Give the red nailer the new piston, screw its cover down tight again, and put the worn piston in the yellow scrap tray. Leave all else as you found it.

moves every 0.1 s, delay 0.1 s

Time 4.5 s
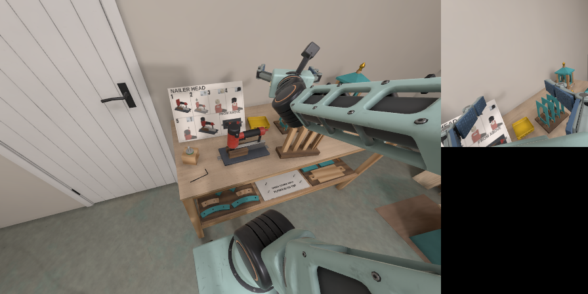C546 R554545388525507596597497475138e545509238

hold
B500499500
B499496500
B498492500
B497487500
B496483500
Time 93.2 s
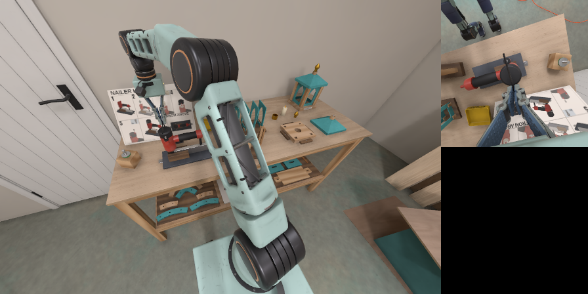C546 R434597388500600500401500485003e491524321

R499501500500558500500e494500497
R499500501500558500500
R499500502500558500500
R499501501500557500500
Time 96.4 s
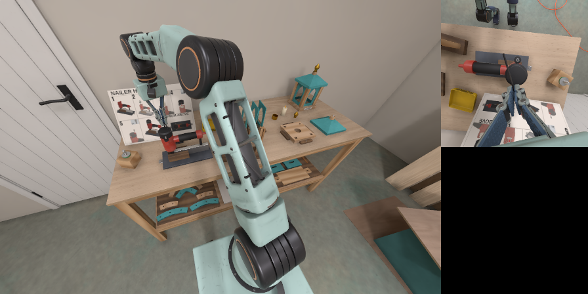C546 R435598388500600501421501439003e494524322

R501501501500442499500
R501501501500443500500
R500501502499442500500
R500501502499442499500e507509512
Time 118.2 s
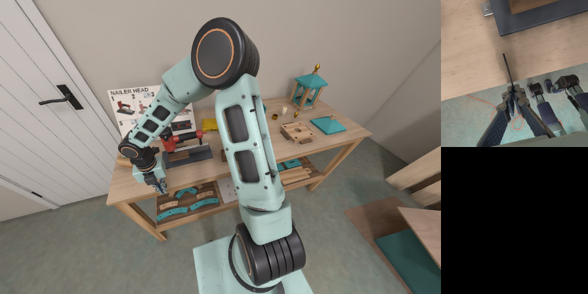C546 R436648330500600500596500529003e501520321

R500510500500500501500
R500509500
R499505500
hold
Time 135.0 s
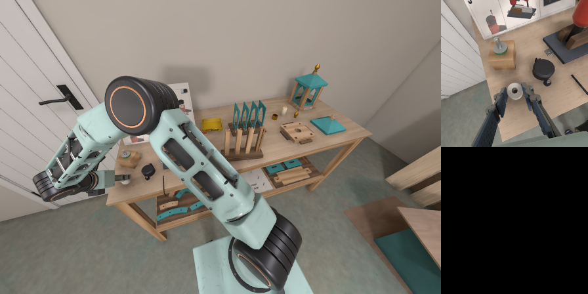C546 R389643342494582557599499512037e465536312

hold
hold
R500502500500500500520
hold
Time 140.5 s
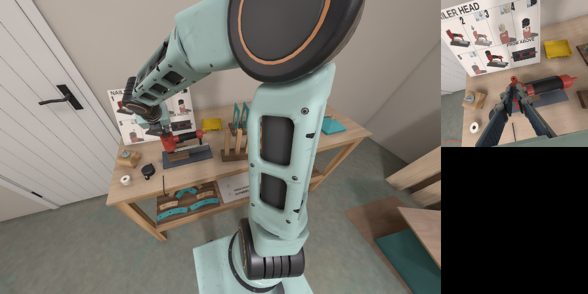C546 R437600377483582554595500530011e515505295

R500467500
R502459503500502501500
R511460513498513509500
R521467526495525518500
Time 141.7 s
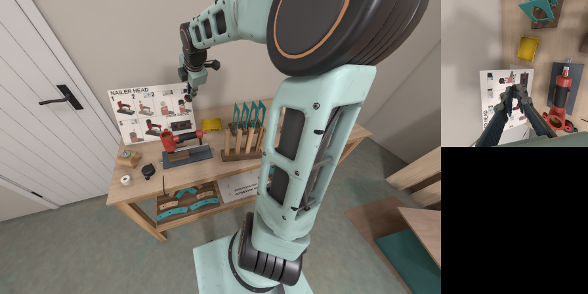C546 R467577411477581554550558435011e525505297

R536512542489535526500
R535520540489535526500
R530532534489535526500
R525541528489536526500
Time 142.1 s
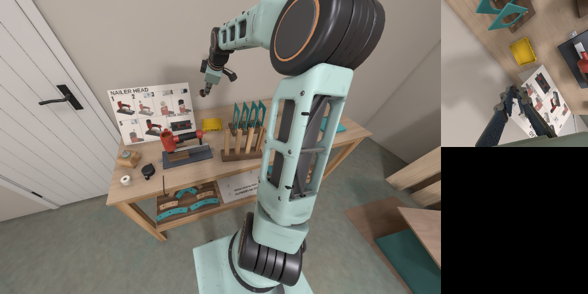C546 R485584431473580553476548416011e529510310

R517548520488535526500
R511552512488534525500
R506555506490529521500
R502558502491523517500
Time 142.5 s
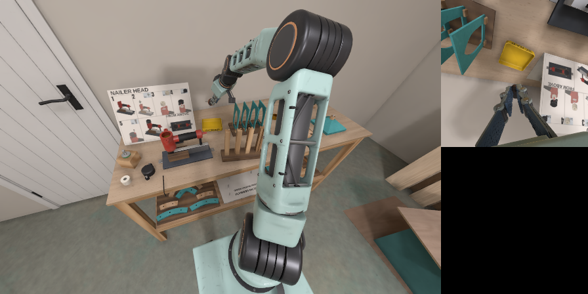C546 R492606439470579554423514437011e532517321

R500559500495513510500
R500553499
R500532499
hold
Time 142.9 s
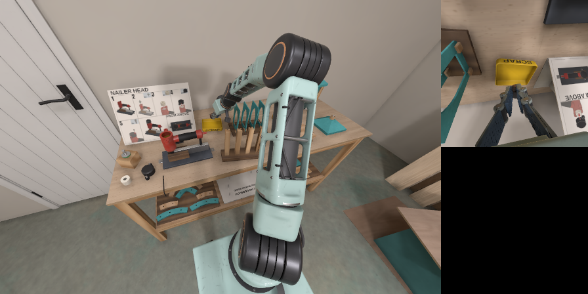C546 R492628439469578554413500450011e534525331

R500499499
hold
hold
R498512500
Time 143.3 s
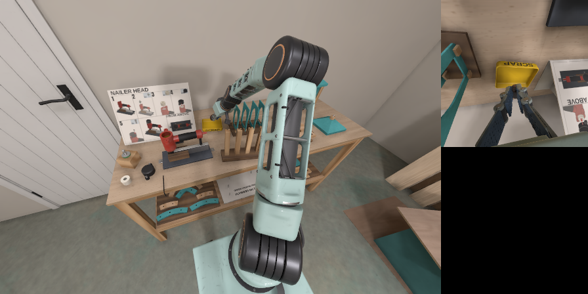C546 R492630439469579554413500450011e534526332

R497524500
R497526501500501500500
R499519500
R500514499
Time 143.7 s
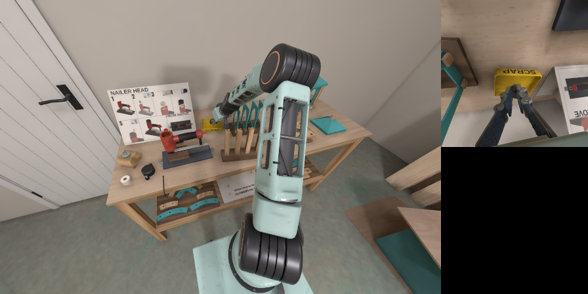C546 R491639440470579554413500451011e534530336

R500510500
R500505500
R500501500
R500501500499500500500
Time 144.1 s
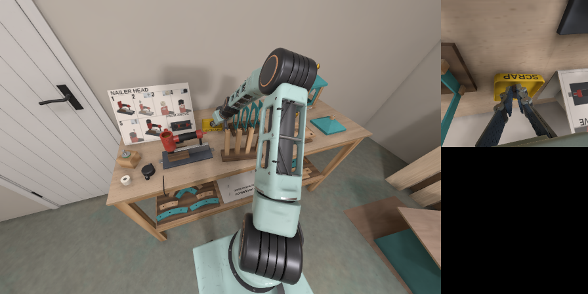C546 R491643440470578554413501451011e534532338

R500501500
hold
hold
R500501500499500500524
hold
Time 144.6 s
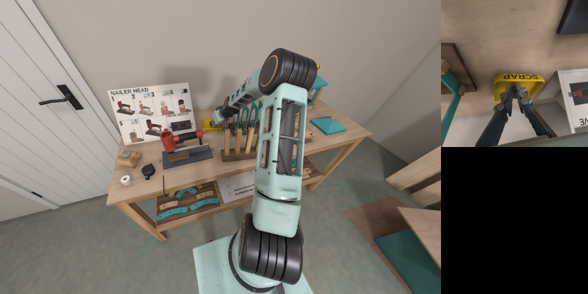C546 R491643440470579554413500451011e534532338

hold
hold
hold
hold
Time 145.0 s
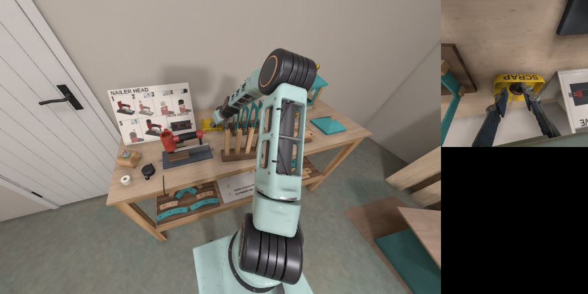C546 R491643440470579553413500451036e534532338

R500500500
hold
R500495500
R500486500
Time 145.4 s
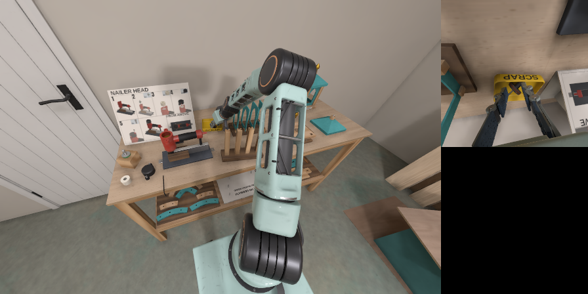C546 R491643440470579553413500451035e534532338

R500473500
R500460500
R498450499502494496500
R496444497506484489500
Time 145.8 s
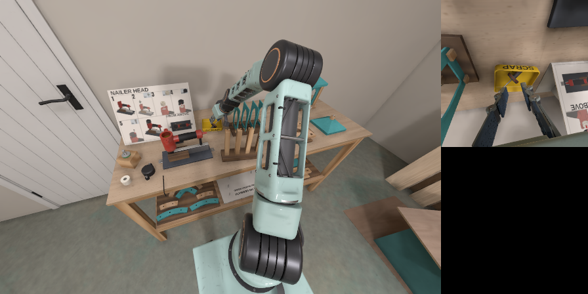C546 R491634440470579553413500451036e533527333

R490443493508477484500
R482446488509475482500
R471456481510474482500
R462465475510473482500
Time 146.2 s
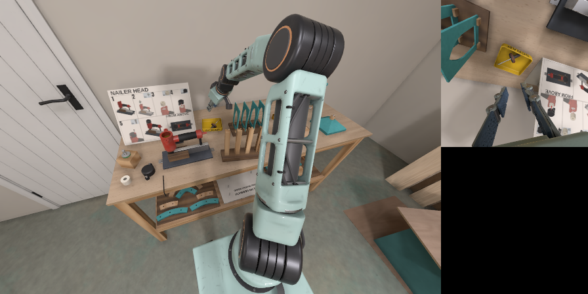C546 R486607436470579553434523429036e530517322

R457476470509472482500
R453485468509473482500
R452493467509474482500
R449497465509472481500
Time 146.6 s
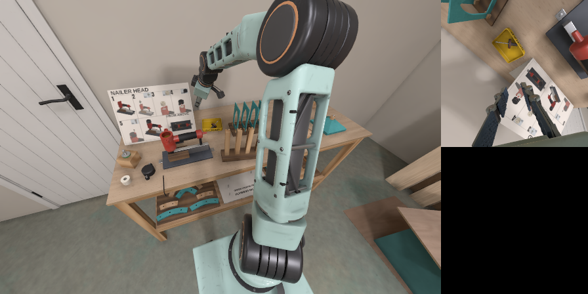C546 R468596424471580553477548415036e524511312

R451500466509473482500
R452501466509473483500
R452501466509473483500
R451500466509473482500
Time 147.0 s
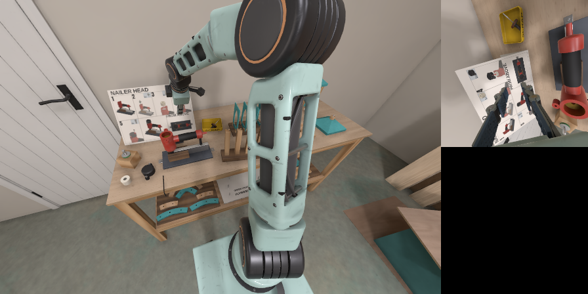C546 R446595409471580552528559424035e517509307

R450500465509473482500
R450500465509473482500
R451501466509472482500
R452501467508473483500
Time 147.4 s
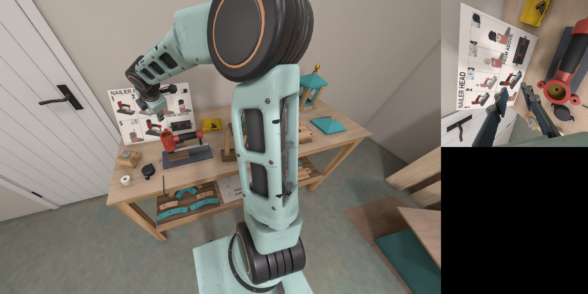C546 R424595393472581552571554454036e508509305

R451504466508473483500
R450507465509472483500
R453514467509472483500
R457523470509472483500
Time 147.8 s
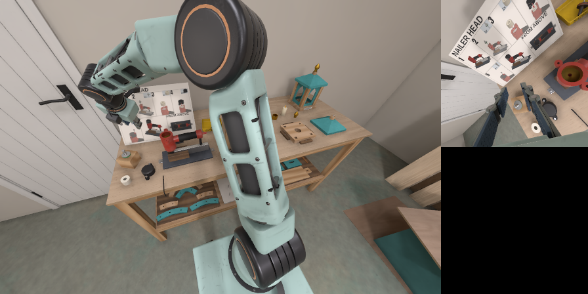C546 R403597378473582551594534496036e498513308

R463536474509472482500
R476547483509473483500e475521515
R487540490506478488500
R495520496503489495500
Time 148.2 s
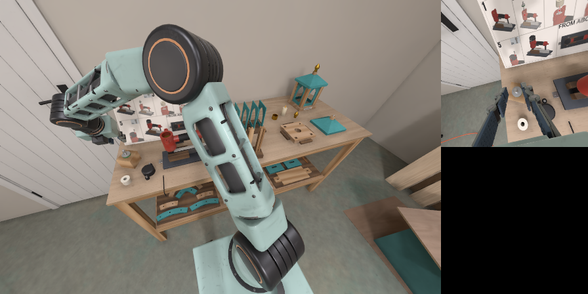C546 R387611367474582551592505538036e485522313

R500503499501498499500
hold
hold
hold
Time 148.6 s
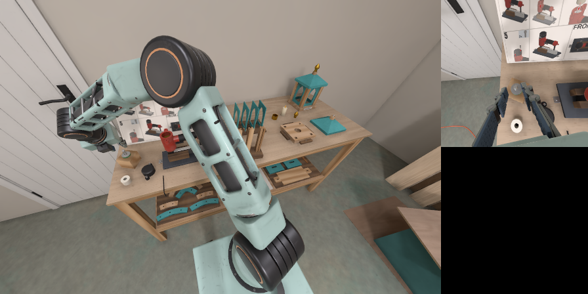C546 R386617366473582551588499547036e483524315

hold
R498509504
R497517507
R496520508
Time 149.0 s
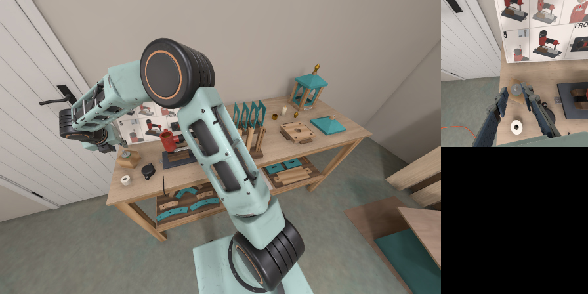C546 R385619367473582551588500547035e482524315

R497517506
R498514504500500501500
R499510503
R500505502
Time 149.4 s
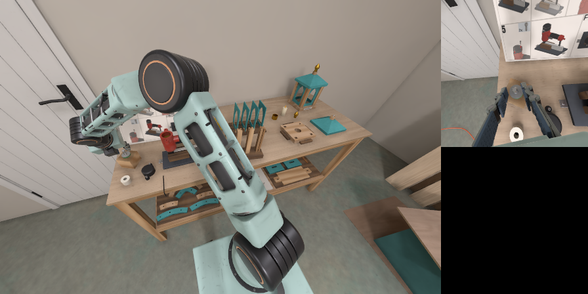C546 R384626370473582550588500547035e479528318

hold
hold
hold
R500500500500500500464
hold
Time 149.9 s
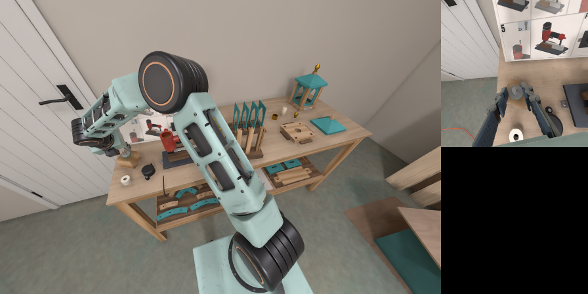C546 R384627370473582551588500547035e479529318

hold
hold
hold
hold
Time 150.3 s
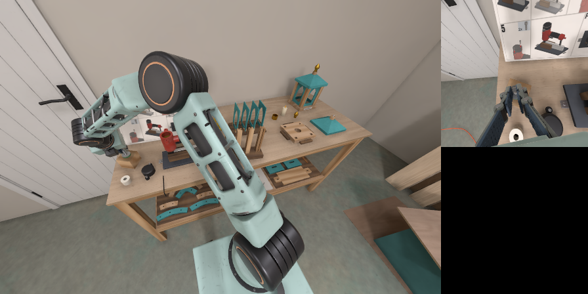C546 R384627370473582551588500547012e479529318

hold
hold
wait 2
R500489500
R500477500
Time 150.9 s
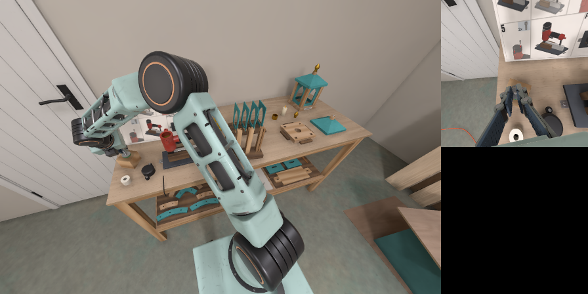C546 R384627370473582551588500547011e479529318

R500461500
R500451500500501500500
R503445500500503500500
R507443501500504500500
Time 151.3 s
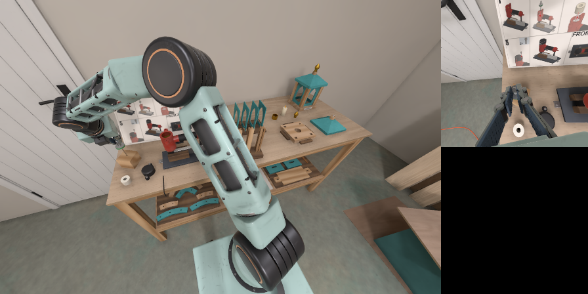C546 R384609370473582551589501546011e483524315

R515444502500504499500
R524449504500504499500
R535456506500504500500
R545468506500504500500
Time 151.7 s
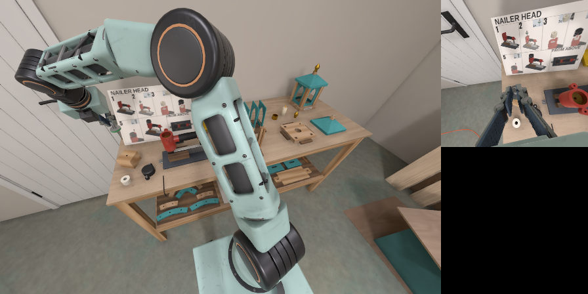C546 R393585371477582552591500541011e491517310

R553481507500504500500
R558491508500504499500
R559499508500504499500
R558504508500505499500
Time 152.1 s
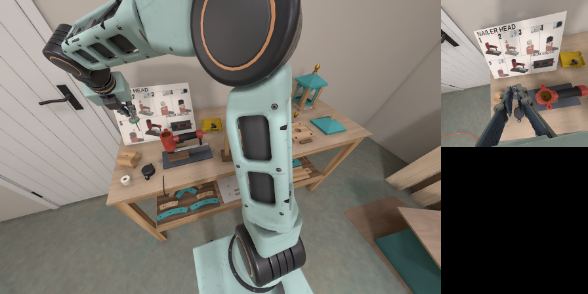C546 R416578374479582554594500535011e506507299

R551512507500505499500
R542519506500504499500
R524523503
R508522501
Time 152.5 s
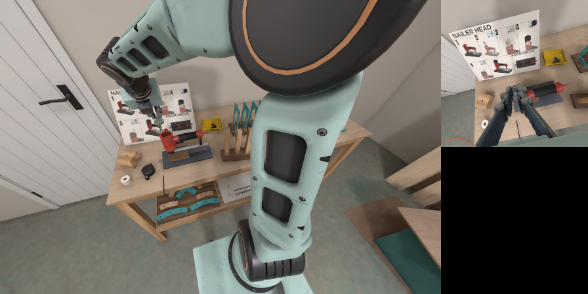C546 R435583377483582555595500530011e515503287

R500514500
hold
R500500499
hold
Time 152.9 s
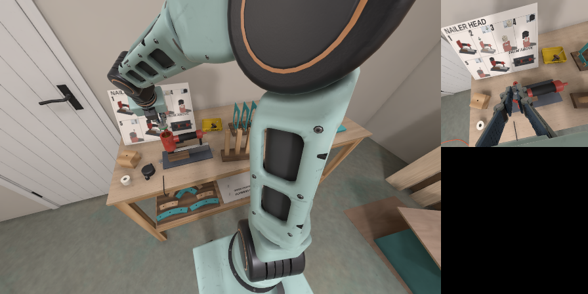C546 R438589377483582555596499530011e515503288

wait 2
R500501501
R500503501
R500505501
R500505501
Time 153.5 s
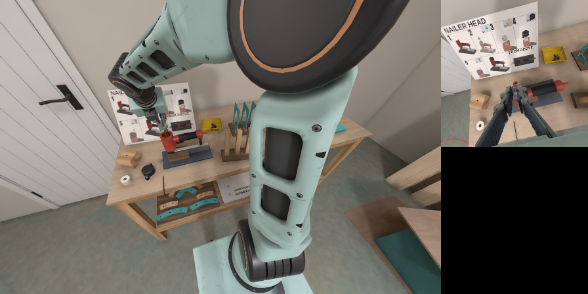C546 R438590377483582555596500530011e515503288

R501505500
R501505500
R500505500
R500505500
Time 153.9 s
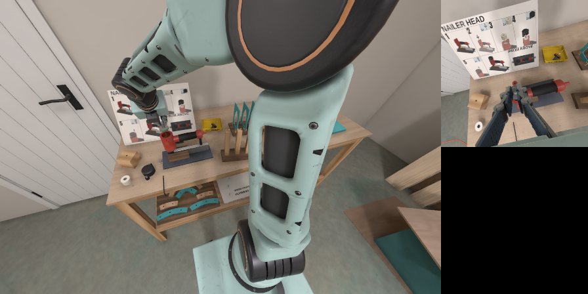C546 R438592378483582555596499530011e514503289

R500505500
R500506499
R500506499
R500505500
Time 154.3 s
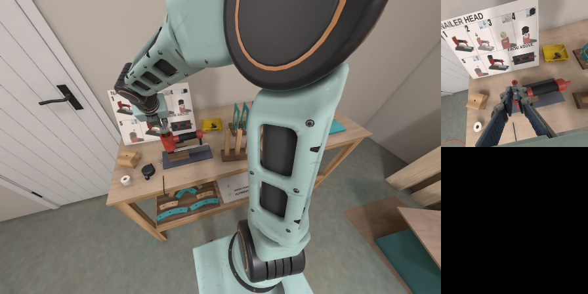C546 R438594377483582555596499530011e514503290

R500505500
R500506500
R500505500
R500505500
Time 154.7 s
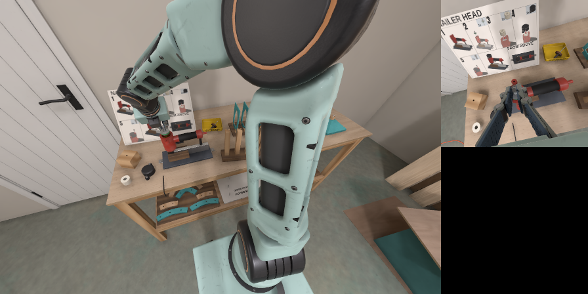C546 R438597377483582555596499529011e514504291

R500505500
R500505500
R500505500
R500506500
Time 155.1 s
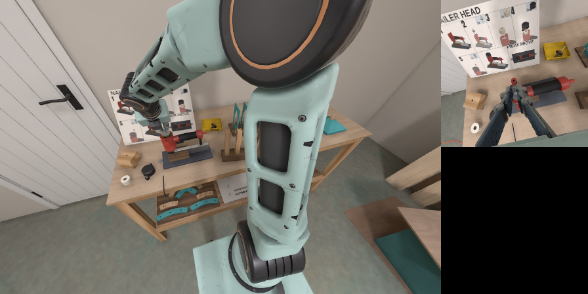C546 R438599377483582555596500530011e513504292

R500506500e502501506
R500505500
R500505500
R499505499
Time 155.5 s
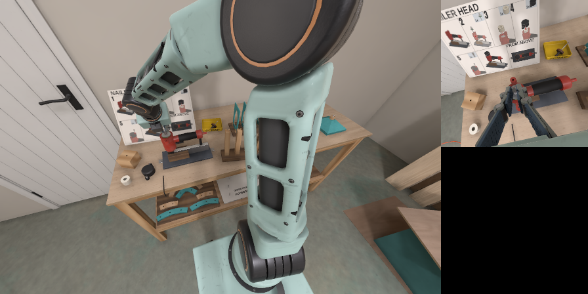C546 R438602378484582555596499529011e513504294

R500505500
R501506500
R500506500
R500505500
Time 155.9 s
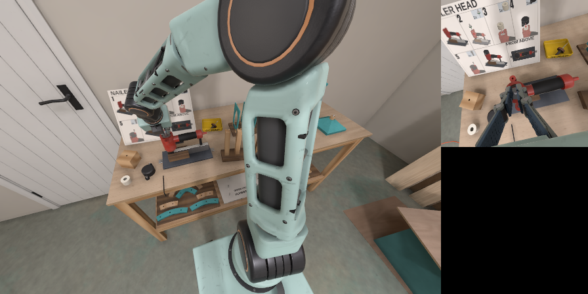C546 R438605377483582555596499530011e513505295

R500505500
R500506499
R500500500
hold
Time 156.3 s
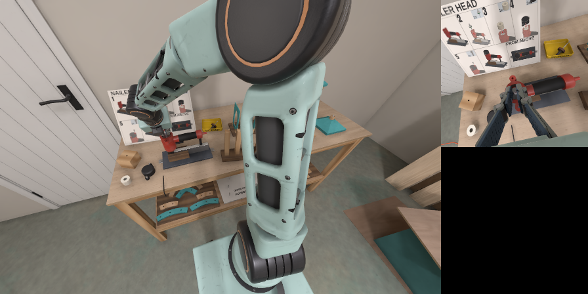C546 R437605378483581556596500530011e512505296

hold
hold
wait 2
R500500500500500500540
R500500499499500500540
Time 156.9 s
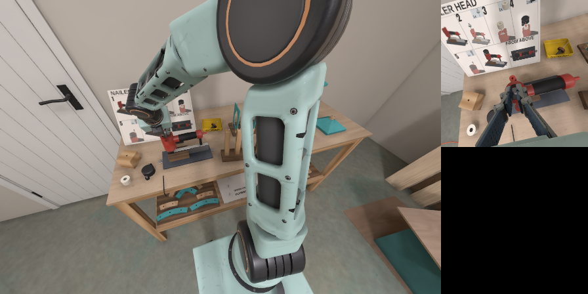C546 R438605378483582555596499530011e513505296

R500500499499500500540
R500500500500500500540
hold
hold
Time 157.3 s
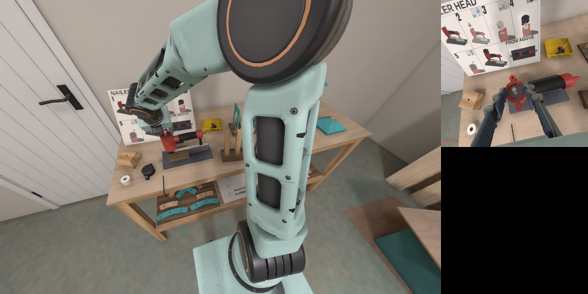C546 R438605377483582555596500530051e513505296

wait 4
R500499500
R500492500
R498482499
R489475491500501500500
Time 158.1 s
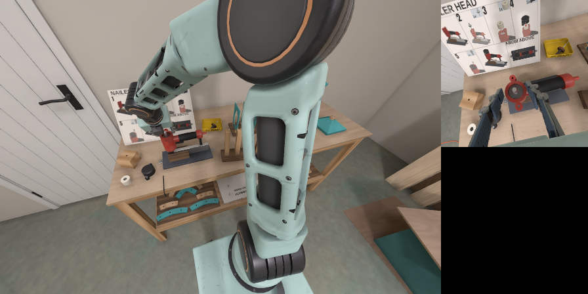C546 R438604377483582555596500530058e513505295

R477474481500502500500
R463481471500503500500
R455490464500503500500
R451497461500503500500
